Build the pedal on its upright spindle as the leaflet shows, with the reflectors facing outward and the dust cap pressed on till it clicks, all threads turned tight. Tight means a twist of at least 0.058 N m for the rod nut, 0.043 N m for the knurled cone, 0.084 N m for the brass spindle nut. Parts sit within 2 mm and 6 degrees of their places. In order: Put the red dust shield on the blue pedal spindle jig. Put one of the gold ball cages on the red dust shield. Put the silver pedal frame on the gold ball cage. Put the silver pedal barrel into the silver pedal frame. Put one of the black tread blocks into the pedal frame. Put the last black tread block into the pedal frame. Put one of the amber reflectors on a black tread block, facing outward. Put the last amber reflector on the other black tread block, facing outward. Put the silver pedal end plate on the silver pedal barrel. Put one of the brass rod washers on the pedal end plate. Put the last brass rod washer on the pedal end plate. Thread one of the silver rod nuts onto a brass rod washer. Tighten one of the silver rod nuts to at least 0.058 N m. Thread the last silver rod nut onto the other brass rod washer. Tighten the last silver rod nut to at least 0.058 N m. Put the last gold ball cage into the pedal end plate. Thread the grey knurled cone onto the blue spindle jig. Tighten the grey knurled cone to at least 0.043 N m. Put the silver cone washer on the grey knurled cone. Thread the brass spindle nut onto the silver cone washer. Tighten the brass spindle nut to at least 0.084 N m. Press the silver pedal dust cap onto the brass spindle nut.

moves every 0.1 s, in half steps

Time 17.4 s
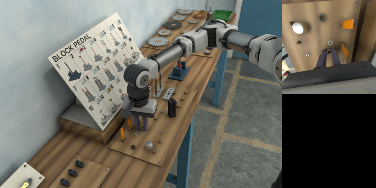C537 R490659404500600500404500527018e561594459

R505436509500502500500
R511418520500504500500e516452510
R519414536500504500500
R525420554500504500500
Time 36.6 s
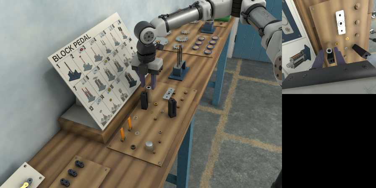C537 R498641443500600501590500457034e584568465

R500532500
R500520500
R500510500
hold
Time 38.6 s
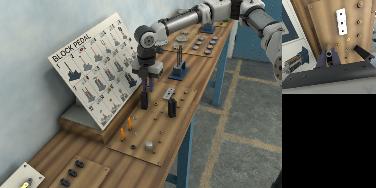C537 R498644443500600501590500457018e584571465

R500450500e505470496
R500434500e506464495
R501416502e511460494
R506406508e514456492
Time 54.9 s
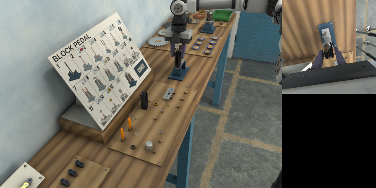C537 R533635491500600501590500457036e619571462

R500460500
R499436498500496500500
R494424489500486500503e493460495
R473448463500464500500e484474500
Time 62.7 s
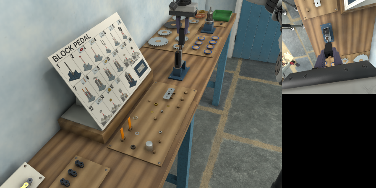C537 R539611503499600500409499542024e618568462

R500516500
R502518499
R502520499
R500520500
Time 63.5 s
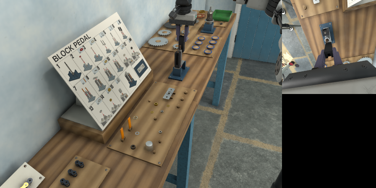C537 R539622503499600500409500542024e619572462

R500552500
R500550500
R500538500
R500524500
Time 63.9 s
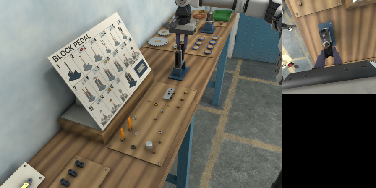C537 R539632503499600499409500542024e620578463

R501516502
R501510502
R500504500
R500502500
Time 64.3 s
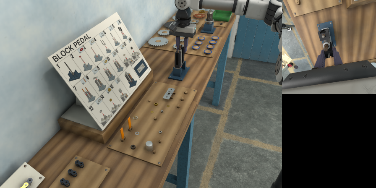C537 R539634503499600499409500542024e620580463

hold
hold
R500502500500500500512
hold
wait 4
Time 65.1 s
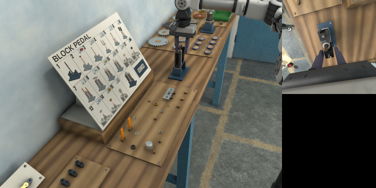C537 R539635503499600499409500542036e620580463

hold
hold
R500482500e502482499
R500460500
R499434496500496500500
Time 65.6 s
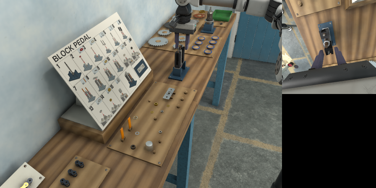C537 R539629503499600500409499542036e620577463

R493420488500490500495
R475434459500480500500e487462500
R456464430499470498500
R448492413499464498495
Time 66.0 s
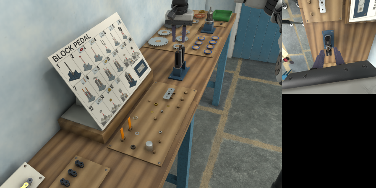C537 R533617492500600499403500525026e618570463

R446508410500464500500e477502506
R446516410500466500500e472504507
R446518410500466500500e463508509
R445520409500464500500e456512509
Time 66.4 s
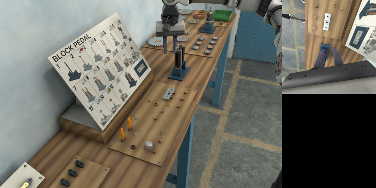C537 R521620472500600500400500499026e611571464

R446520410500464500500e455508508
R446520410498466501500e447508507
R446520410497466500500e441510506
R446522410499464498500e434508504
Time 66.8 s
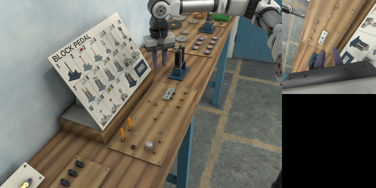C537 R509625452500600500404500472026e600573466

R446522410500464500500e432506501
R446518410501466502500
R446518410500466500500
R446520410500466500500e417510490
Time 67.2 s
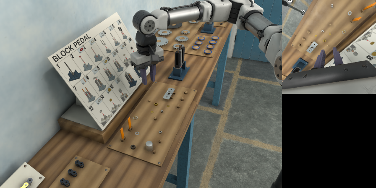C537 R497629432501600500415501448026e583575465

R446520410498466501500e419510485
R446520410498464501500e417506480
R446520410500464500500
R446518410500466500500
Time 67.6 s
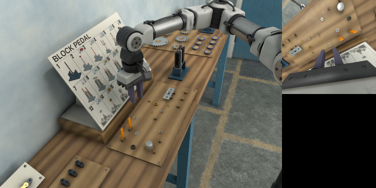C537 R486634413501600500432501427026e564577461

R446520410498466501500
R448520413500466503500e419510460
R453520420501468502500e426504459
R466522442500476500500e449506469
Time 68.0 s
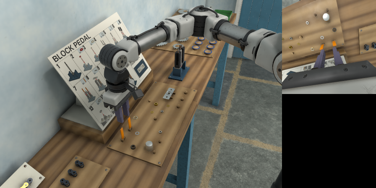C537 R475638394500600501452501412026e546579452

R478524466498484501500
R490514485
R499504496500498500500
hold
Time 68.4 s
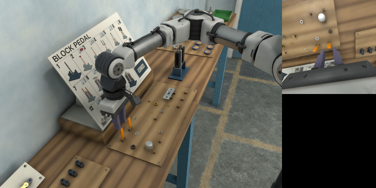C537 R473641391500600500457500410026e542581449

hold
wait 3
R500506500
R500514500
R500522500
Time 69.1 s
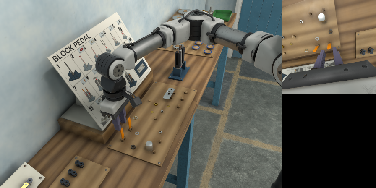C537 R473642392500600500456500410026e542582449

R500524500
R500520500
R500514500
R500508500
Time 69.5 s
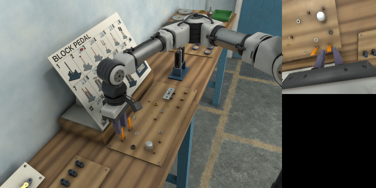C537 R473646392500600500456500410026e542584449

hold
hold
R500498500500500500491
hold
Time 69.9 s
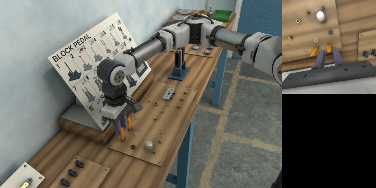C537 R473647392500600500456500410026e542584449

R500500500
hold
hold
R500500500500500500492
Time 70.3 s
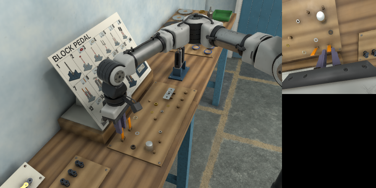C537 R473647392500600500456500410017e542584449

hold
R500500500500500500495
hold
R500500500500500500495
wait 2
R500486500
R500468500
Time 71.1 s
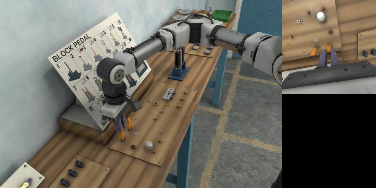C537 R473645392500600500456500410012e542584449

R504448505498508501500e512474508
R510436512495516504500e521466514
R523432532493526503500
R537436550491532505500
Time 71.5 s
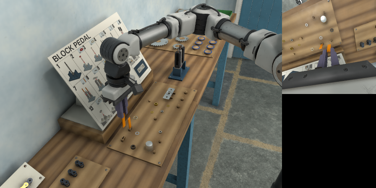C537 R477631397497600497443495418012e547578453

R546446563492536506500
R550458572492536506500e592492541
R553468578492536506500e600496538
R553474578492536506500e602496531
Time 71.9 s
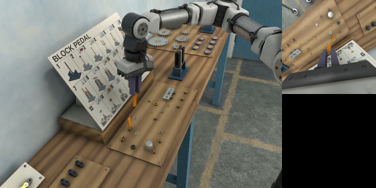C537 R487623410491599493426488434012e568576462

R555478579493534508500
R554480580495534507500
R555482581495536507500e601510511
R555482581496536508500e602506505
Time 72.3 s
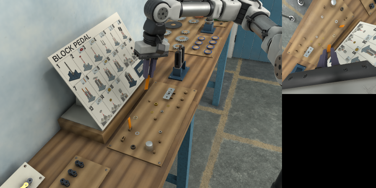C537 R500618430482598492411480460012e590578466

R555480581498536510500e601506498
R555480581498536510500e596506492
R555482581498536510500e592510487
R554480583498536510500e584510484
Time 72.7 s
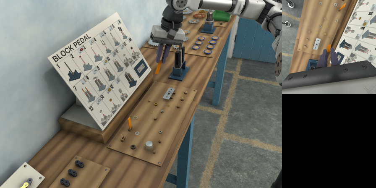C537 R512613448472596496405472486012e612579465

R555482584498534510500e576508480
R555482584500534510500e576508477
R556480583502536509500e568506476
R556480583502536509500e562506476
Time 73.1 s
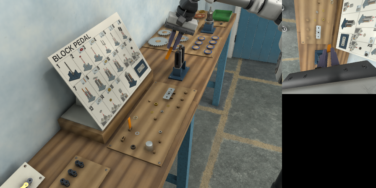C537 R524609466465594504407465512012e629581460

R556482586502536512500e560508472
R555488584503536510500
R550506575503534507500
R543524563503530507500
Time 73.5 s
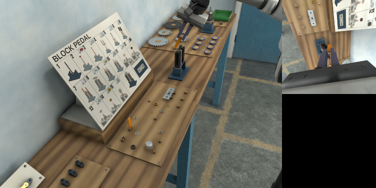C537 R536608484461591516416458534012e640584454

R524538537502518506500e523524484
R507540512501506502500
R500524500
hold
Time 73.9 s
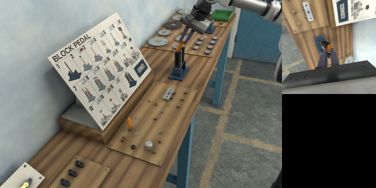C537 R537615487460590518419456538012e643589452

hold
R500500500
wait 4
R500504500500502500500
R497510500
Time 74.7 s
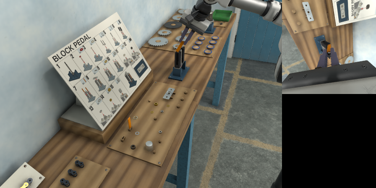C537 R537615487461590518419456539012e643589452

R497512500
R500510500
R501506502
R503502503
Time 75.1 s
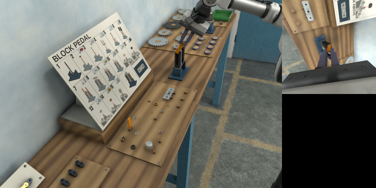C537 R537617487461590519419456539012e643590452

hold
R501500502
R503500500
R506500501
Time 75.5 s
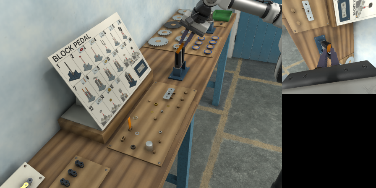C537 R538617487460590518419456539012e643590452

R506500501
R503500500499500496500
R497500503495500484500
R491498505489502473500
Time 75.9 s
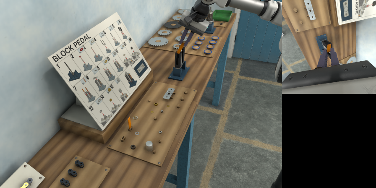C537 R538617487465592516417461540012e642588453

R486498508484502467500e433440541
R486500508485500466500e428446535
R485502507487500467500e424454530
R487504506488500469500
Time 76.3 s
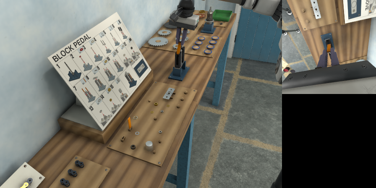C537 R535617489492600504410491543012e626577461

R488504504491500476500
R494504502494500487500
R498504501
hold
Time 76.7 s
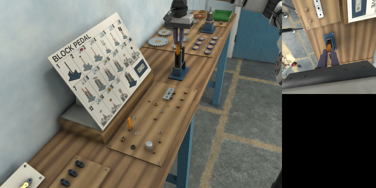C537 R533618489501600500410501543012e618574463

hold
R502508499
R502518499500502500500
R502528499
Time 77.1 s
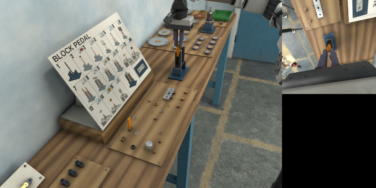C537 R534621489501600500410500544012e618575463

R500536500
R500534500
R500528500e504506499
R503520500
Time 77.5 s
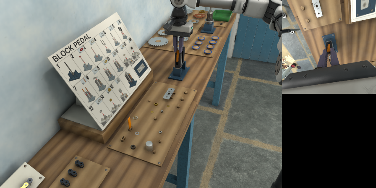C537 R533627489500600500410500544012e619578463

R503514500
hold
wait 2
R500500500500500500510
hold
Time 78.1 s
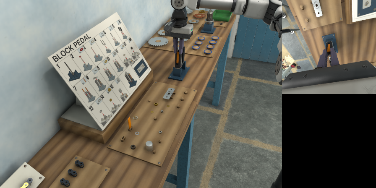C537 R534629489500600500410500544012e619579463

hold
hold
hold
hold
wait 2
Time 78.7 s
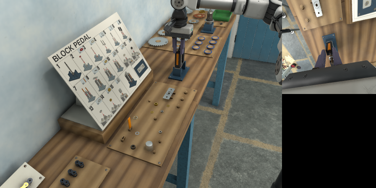C537 R534629489500600500410500544022e619579463

R500482500
R497464497500502500503
R485454478500514500500
R472458456500528500500
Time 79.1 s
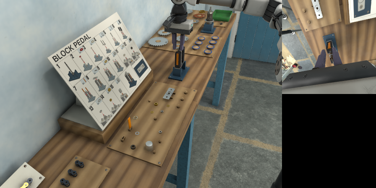C537 R532622487500600500412500548025e618576463

R456482433500536500500e475480504
R446508417500542500500
R443520413500546500500
R443522413498546501500e451502509
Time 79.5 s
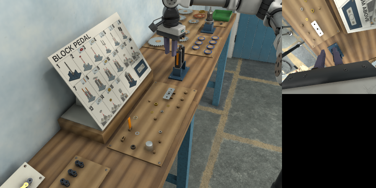C537 R522622470501600500431500572025e610574465

R444522411498546501500e449498507
R444522411500546500500e441500506
R443522413500546500500e435504506
R443520413498546501500e432500501
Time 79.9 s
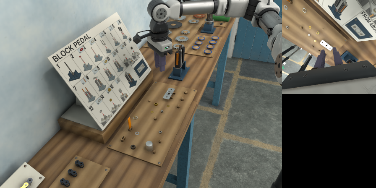C537 R511626453501600500456500590025e598574466

R443522410500546503500
R444522411501546502500
R443520413500546500500
R443522413498544501500e415504486
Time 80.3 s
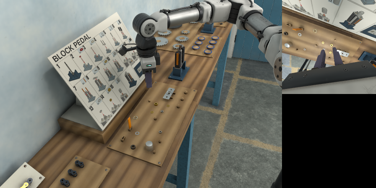C537 R497631432500600500494500600025e580575465

R443522413498544501500e417502482
R444520411500546503500e413500475
R447522415501544502500e415504471
R450522422500540500500e421506469
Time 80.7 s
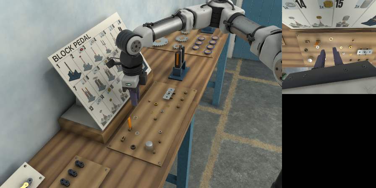C537 R485636413500600501527499596025e561575460

R463524445498532501500e446512477
R478524466498522501500
R490514485498512501500
hold
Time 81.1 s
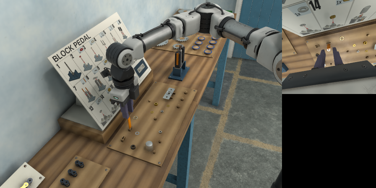C537 R479640404500600500543500590025e553578456

hold
hold
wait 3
R500508500
R502516499
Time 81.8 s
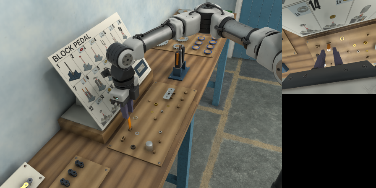C537 R479641404500600500544500590025e553578456

R502522499
R500524500
R500520500
R500514500
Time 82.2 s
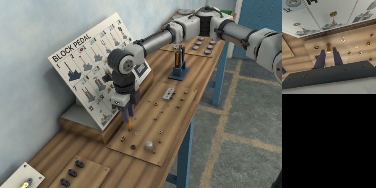C537 R480645404500600500544500590025e553581456

hold
R500502500
R500500500503500500491
hold
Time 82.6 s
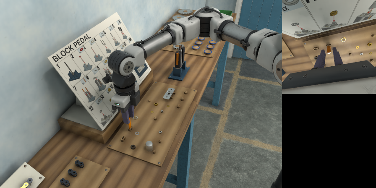C537 R480647404500600500544500590025e553581456

R500500500500500500500
hold
hold
R500500500500500500493
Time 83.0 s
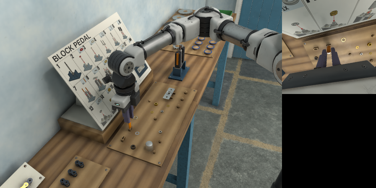C537 R480647404500600500544500590016e553581456

hold
R500500500500500500495
hold
R500500500500500500495
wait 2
R500486500
R501470502
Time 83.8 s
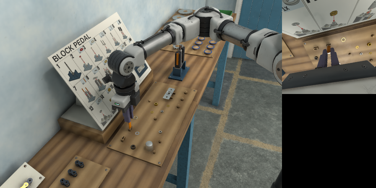C537 R480646404500600501544500590012e553581456

R508452509498508501500e516472507
R516444523494516502500e531468513
R532448546493526503500
R547458568492532506500
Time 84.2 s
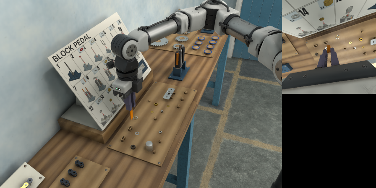C537 R482636407498600498551502586012e560575459

R554466577492536506500
R555470579492536506500e603496525
R555472579492536506500e602494518
R554470580492536506500e602498513
